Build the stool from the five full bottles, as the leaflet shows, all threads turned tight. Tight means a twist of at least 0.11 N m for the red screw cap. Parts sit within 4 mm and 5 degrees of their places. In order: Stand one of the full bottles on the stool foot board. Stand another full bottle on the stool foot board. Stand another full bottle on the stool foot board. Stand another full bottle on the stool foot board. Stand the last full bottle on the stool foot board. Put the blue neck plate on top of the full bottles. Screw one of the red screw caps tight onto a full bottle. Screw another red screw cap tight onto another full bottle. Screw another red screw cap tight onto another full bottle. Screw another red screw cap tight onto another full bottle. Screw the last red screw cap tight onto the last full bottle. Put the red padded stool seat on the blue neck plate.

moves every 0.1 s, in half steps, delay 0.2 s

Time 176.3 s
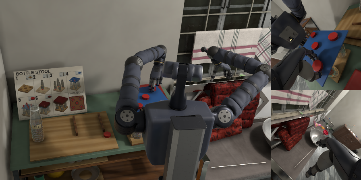C533 R647741671500600500587500550096t515488623i521606624m504606625r488607622l472604602e678691597 L546754654500600500511500599042t515483624i524426625m506426625r490457556l478458551e513698614

L498500500500396500500i500495500m500495500r500502504l501501504e384530499
L498498500500396498500r500502506l501501506e376534489
L500498500500396498500r500501505e376540479
L500498500500394498500r500501505l500501504e384534468
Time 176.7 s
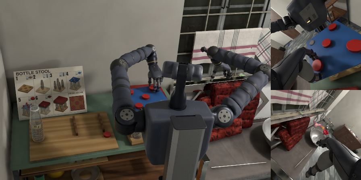C533 R647741671500600500587500550096t515488623i521606624m504606625r488607622l472604602e678691597 L546754655499600500441500581054t515488624i524419625m506419625r490459561l479460556e490704614

L500498500500394498500r500500502l500500502
L500498500502394498500r500500501
L500498500502394500500e438444442
L500498498500398498500
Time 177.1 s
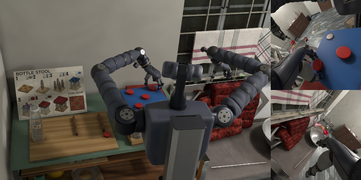C533 R647741671500600500587500550096t515488623i521606624m504606625r488607622l472604602e678691597 L546754655499600499401499514055t515488624i524419625m506419625r490460566l478461559e468706606

L500498498502406498500e489414447
L500500500502412500500
L502500500500416500500e558380452
L502500498500418500500
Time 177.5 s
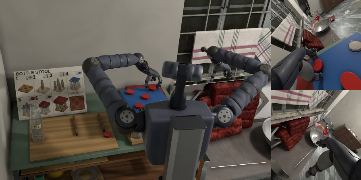C533 R647741671500600500587500550096t515488623i521606624m504606625r488607622l472604602e678691597 L546754655500600499417499444055t515488624i524419625m506419625r490460566l479461559e465687595

L500500498502418500500
L500500498500416502500e670392440
L498498500500414502500e664426449
L498498502502408502500e619468473
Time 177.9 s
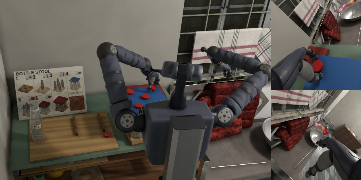C533 R647741671501600500587500550096t515488623i521606624m504606625r488607622l472604602e678691597 L546754655500600499465499406055t515488624i524419625m506419625r490460566l479461559e492662583

L498500502502402500500e570498505
L498502502500396500500e539520534
L498502502500394500500e520538555
L500502498500394502500e511554571
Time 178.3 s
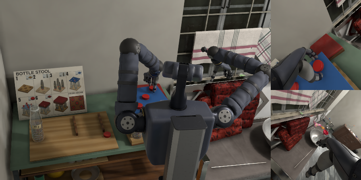C533 R647741671500600500587500550096t515488623i521606624m504606625r488607622l472604602e678691597 L545754655500600500537500407055t515488624i524419625m506419625r490460566l479461559e510659582

L503500496498394502500e505566580
L502502498498396500500e503580584
L500504498498396500500e499592583
L501502496498406500500e497588571
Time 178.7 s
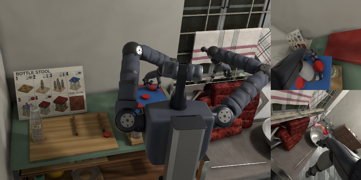C533 R647741671500600500587500550096t515488623i521606624m504606625r488607622l472604602e678691597 L546754655500600501592500461055t515488624i524419625m506419625r490460566l479461559e512673598

L498502498496426499500e497574550
L498502498496454499500e496550530
L499502496498480500500
hold
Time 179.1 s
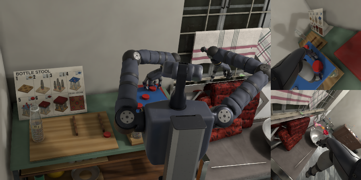C533 R647742671500600500587500550096t515488623i521606624m504606625r488607622l472604602e678691597 L546754655500600500599500515055t515488624i524419625m506419625r490460566l479461559e512688609

hold
L500500500
Lt500495500i500505500m500505500
L500498500e495508505
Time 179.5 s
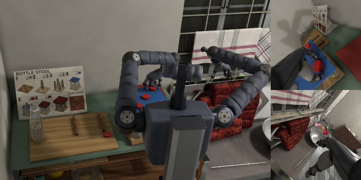C533 R647741671500600500587500550096t515488623i521606624m504606625r488607622l472604602e678691597 L546754654500600500599500517055t515488624i524419625m506419625r490460566l479461559e512688609

Lt500495500i500505500m500505500e491512506
Lt500496500i500505500m500505500
Lt500496500i500505500m500505500e495508505
Lt500501500i500505500m500505500
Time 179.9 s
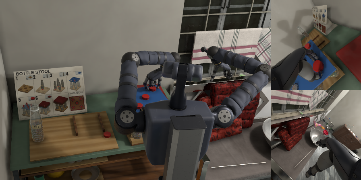C533 R647741671500600500587500550096t515488623i521606624m504606625r488607622l472604602e678691597 L545754655500600500599500517043t515483624i524425625m506425625r490460566l479461559e510690610

L500502498i500505500m500505500
Li500505500m500500501e495510505
L500504500500512500500i500505500m500499500e484518509
L500506502500530500500t500491499i499502499m500503499e474516507
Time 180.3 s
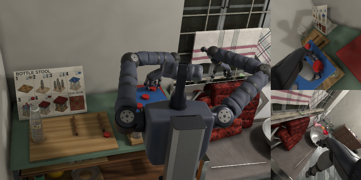C533 R647741671500600500587500550096t515488623i521606624m504606625r488607622l472604602e678691597 L546754654500600500599500517039t515484624i524431626m506430626r490460566l479461559e509691611

L500506500500554500500t501480497i499507498m500509497r500500497l500500498e473486493
L500508500500578498500t502473494i498511497m500513496l501500497e465464479
L500508498500592500500t502472493i498515496m499514495r500500497e448468476
L500508498500598500500t502469491i498516495m499515494r500500497l501499497e430490483
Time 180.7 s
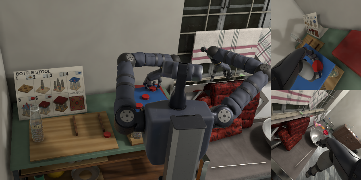C533 R647741671500600500587500550096t515488623i521606624m504606625r488607622l472604602e678691597 L546755655500600500598500478035t515481624i524431625m507430625r490460564l479461558e503689610

L500510502498598500500t502468490i498517495m499516494r500500497
L498510502498598500500m500515494r500500497l500500498
L498508500498598500500r500499497l500500498
L498508498500598500500e409522475
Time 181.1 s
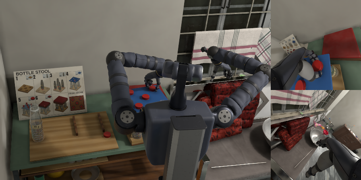C533 R647741671500600500587500550096t515488623i521606624m504606625r488607622l472604602e678691597 L546755655500600500557500418034t516480624i524432625m506431625r490460560l479460555e487688606

L500510500500598498500r500499498l500499498e411530473
L498510500498596498500e417540474
L496510499498594500500r500499498l500499498e429546479
L498512500500590500500e442550485
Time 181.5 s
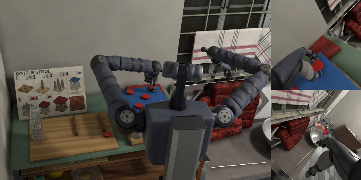C533 R647741671500600500587500550096t515488623i521606624m504606625r488607622l472604602e678691597 L546755655500600500488500401034t516480624i524432625m507431625r490459558l479459552e468694601

L498514502500586498500e457552492
L498514502498582500500r499499499
L498516502498582500500e481582515
L498518502498586500500e495606528
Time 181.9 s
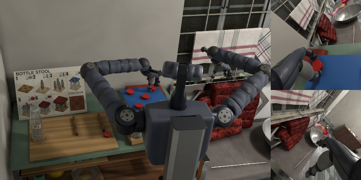C533 R647741671500600500587500550096t515488623i521606624m504606625r488607622l472604602e678691597 L546755655500600500430500429034t516480624i524432625m507431625r490458556l478459551e459704599

L496518501498590500500e516590534
L496520501498594500500
L498522502498596500500
L498524502498598502500
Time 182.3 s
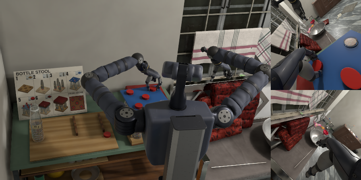C533 R647741671500600500587500550096t515488623i521606624m504606625r488607622l472604602e678691597 L546755654500600501401500488034t517480624i524431625m507431625r490458556l478459551e462721606

L498524502498600502500e581518546
L496526501498600502500e588500543
L494526499498602502500t496468490i500517496r500499500e591496535
L494526497498602502500e593494527
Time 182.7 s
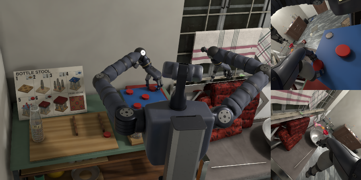C533 R647741671500600500587500550096t515488623i521606624m504606625r488607622l472604602e678691597 L547755655501600501418500557033t525480624i522431625m506434624r490458556l478459551e478723614

L494526501498600502500e596472522
L495526503500592502500e584448509
L496526501500580502500e574432497
L493526503500572502500e573430489
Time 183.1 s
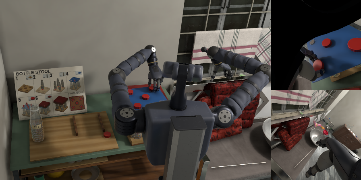C533 R647741671500600500587500550096t515488623i521606624m504606625r488607622l472604602e678691597 L547755654501600500475500597033t528480624i522431625m506434624r490457556l478459551e498715618

L489526504502564502500e564440485
L489526506502556500500e549458487
L488524508500536500500e528478489
L490524508500516500500
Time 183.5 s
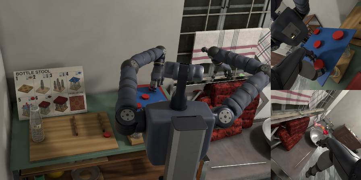C533 R648741670500600500587500550096t515488623i521606624m504606625r488607622l472604602e678691597 L547755653500600499521501598029t535479623i522432624m505438623r490457556l478459551e512701615

L491524506
L491524506
hold
Lt494477494i500512497m500506497
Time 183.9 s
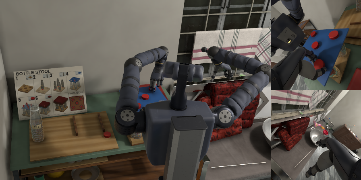C533 R647741670500600500587500550096t515488623i521606624m504606625r488607622l472604602e678691597 L547755653500600499526501597029t535479623i522432625m505438623r490457556l478459551e514699615

L491516506t495492499i500504499m500502499e500496498
L491508506t500501500i500499500m500499500e505488495
L493500507t499503500i500498500m500497500e511486494
L493492503t499504500i500497500m500496500e510482492
L489472496t499505500i500496500m500496500e505466485
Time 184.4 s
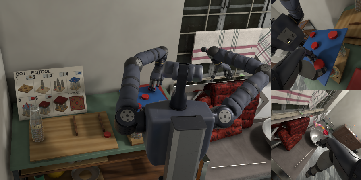C533 R647741671500600500587500550096t515488623i521606624m504606625r488607622l472604602e678691597 L546755654500600499527501596031t537479622i521431624m505437623r490457556l478459551e515697614

L476454485t490511502i501488501m501483502r500502503l500500503e495448475
L446456463500496500500t486513502i502484501m501476502r500501503l500501503e438442470
L413468441500488500500t486510501m501482501r500502507l501502506e371454470
L397482432500470500500t489504500m501493500r500500504e334480465
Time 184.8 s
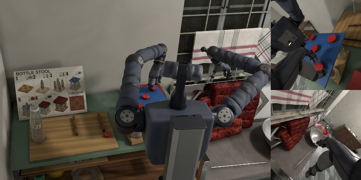C533 R647742671500600500586500550096t515488623i521606624m504606625r488607622l472604602e678691598 L542748652500600499527501596051t531488624i522421625m505424625r490458558l478459552e510688609

L391494429500450500500t493501500r500500502l500500503e324510459
L393500429498440500500r500500502l500500502e334516441
L397500430498438500500t498500500e349520423
L399502428498438500500r500500502e362526409
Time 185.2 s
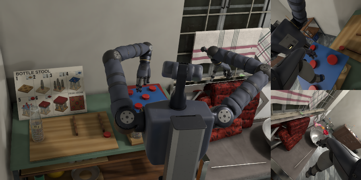C533 R647741671500600500587500550096t515488623i521606624m504606625r488607622l472604602e678691597 L520745637500600500500500600068t517495624i523412625m506412625r490459562l478460557e474686600

L397510430498438500500r500500502l501500501e370542401
L402534435498438500500e385554397
L415562443498438500500r500501501e401572400
L439590458498438502500e420586414
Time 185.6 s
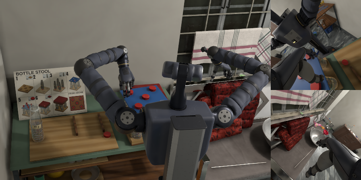C533 R647741671500600500587500550096t515488623i521606624m504606625r488607622l472604602e678691597 L497747622501600500455500589068t516495624i523412625m506412625r490459565l479461559e445695579

L458608472498440502500e440590428
L475618483500440500500
L482622487500440500500
L484622489500440500500
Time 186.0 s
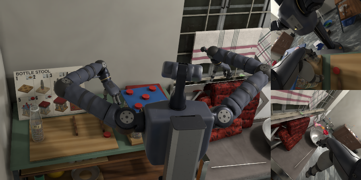C533 R647741671500600500587500550096t515488623i521606624m504606625r488607622l472604602e678691597 L485768614500600499419501559068t516495624i523412625m506412625r490460566l479461559e431713562

L487618492502444500500
L491598494502464500500
L497570495502486500500e496528491
L500536500e497520495
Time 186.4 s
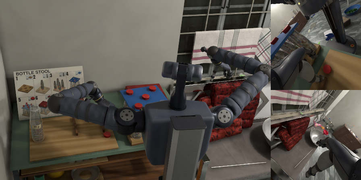C533 R647741671500600500587500550096t515488623i521606624m504606625r488607622l472604602e678691597 L482794612500600499402500520068t516495624i523412625m506412625r490460566l479461559e427724553

hold
L500500500
L500500500500500500500
L500504500t499495500i501504500m500504500
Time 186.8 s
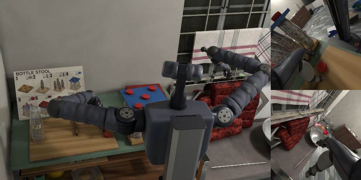C533 R647741671500600500587500550096t515488623i521606624m504606625r488607622l472604602e678691597 L481801612500600500401500517068t516495624i523412625m506412625r490460566l479461559e427726553

L502524500t499494500i501505500m500505500
L504544499t500494500i500505500m500505500
L502544500t500495500i500505500m500505500
L500532500t500496500i500505500m500505500
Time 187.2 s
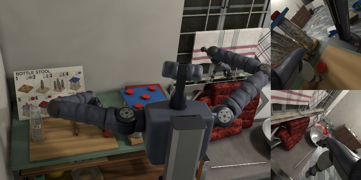C533 R647741671500600500587500550096t515488623i521606624m504606625r488607622l472604602e678691597 L482805612500600500401500517059t515490624i524416625m506416625r490460566l479461559e427727555

L500518498t500496500i500505500m500505500
L500508498t500496500i500505500m500505500
L500502500t500496500i500505500m500505500
Lt500496500i500505500m500505500
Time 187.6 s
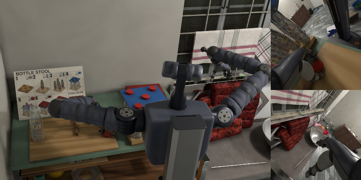C533 R647741671500600500587500550096t515488623i521606624m504606625r488607622l472604602e678691597 L482811611500600499401500517048t515485624i524422625m506422625r490460566l479461559e428729556

Lt500496500i500505500m500505500
Lt500496500i500505500m500505500
L500500500t500501500i500505500m500500501
Lt500497500i500501500m500501500
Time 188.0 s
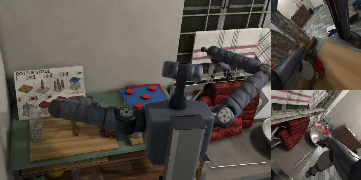C533 R647741671500600500587500550096t515488623i521606624m504606625r488607622l472604602e678691597 L482811612500600500401500517039t515482624i524428625m506428625r490460566l479461559e428729556

Lt501488498i499504499m500505498r500500498l500500499
Lt502480496i499507498m500508497r500500497l500500497
Lt501485497i499506498m500506498r500500497
Lt501485497i499508498m500508498r500500497l501500497
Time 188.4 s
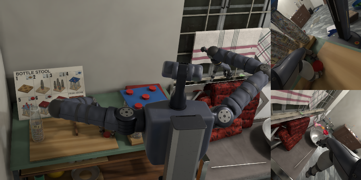C533 R647741671500600500587500550096t515488623i521606624m504606625r488607622l472604602e678691597 L482811612500600500401500517036t515480624i524430626m506429625r490460565l479461559e428729556

Lr500500497
Lr500500497l501499498
Lr500500497l500500498
L502500498
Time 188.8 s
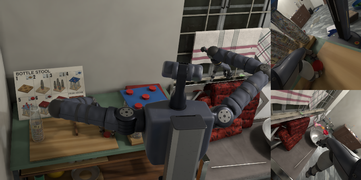C533 R647741671500600500587500550096t515488623i521606624m504606625r488607622l472604602e678691597 L482811612500600500401500517035t515480624i524430625m507429625r490460560l479460555e428729556

Lr500499497l500500498
hold
hold
L500480500r500499499l500499499
L500456500
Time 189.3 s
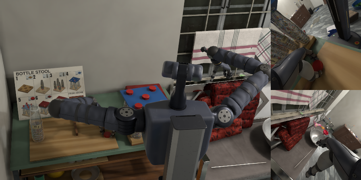C533 R647741671500600500587500550096t515488623i521606624m504606625r488607622l472604602e678691597 L482811611500600500401500517035t515480624i524430625m507429625r490459557l479460552e428729556

L500432500
L500414500r499499499l500499499e498480479
L500408500t500484497e498478479
L500408500t501482496i499509498m499509497r500499499e499482484
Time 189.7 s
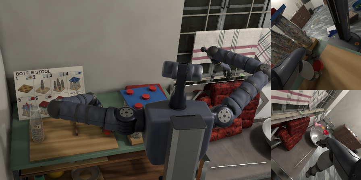C533 R647741671500600500587500550096t515488623i521606624m504606625r488607622l472604602e678691597 L482800612500600500401500517035t515480624i524430625m507429625r490458556l478459551e427726552

L500408500t501480496i499510498m499510497r500499500e499484486
L500408502t502479495
L500408500
L502408500498494500500
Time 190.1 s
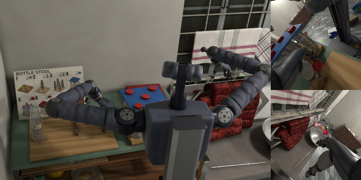C533 R647741671500600500587500550096t515488623i521606624m504606625r488607622l472604602e678691597 L482779612500600500401500517035t515480624i524430625m506429625r490457556l478458551e426722548

L508410501500466500500
L516412503500436500500
L536422503500422500500
L558436507500418500500
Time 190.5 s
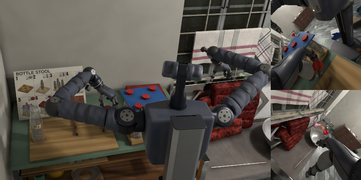C533 R647742671500600499587500550096t515488623i521606624m504606625r488607622l472604602e678691597 L483759612500600500400500499035t515479624i524430625m506429625r490457556l478458551e426721544

L572460509498422500500e502478498
L579480511498426500500
L579492511500428498500
L576498508500430498500
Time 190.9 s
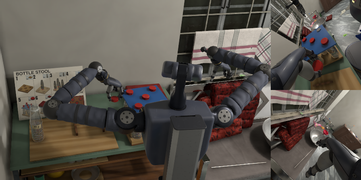C533 R647741671500600500587500550096t515488623i521606624m504606625r488607622l472604602e678691597 L496747613499600499418499443035t515479624i524430625m506429625r490457556l478458551e427716543

L574500508500432498500
L576500508500432500500e544404579
L576500508500432500500
L579500511500430500500
